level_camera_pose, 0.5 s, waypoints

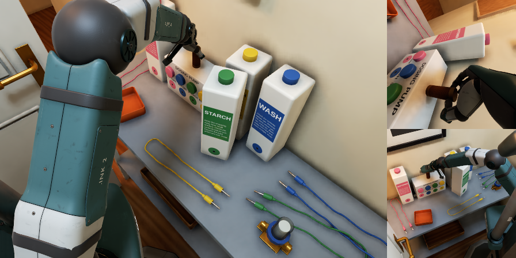R 10 543 735, 53 82 22, -37 -1 93, 15, tips 15 22 107, 19 60 108, 6 44 66. Base. Camera 760, -1 80 60, 100 1 0
R503636434553582522463499593015t500500500i500500500m500500500 B500500500

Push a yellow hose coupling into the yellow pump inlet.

R503636434553582522463499593029t498490505i498518499m500500501
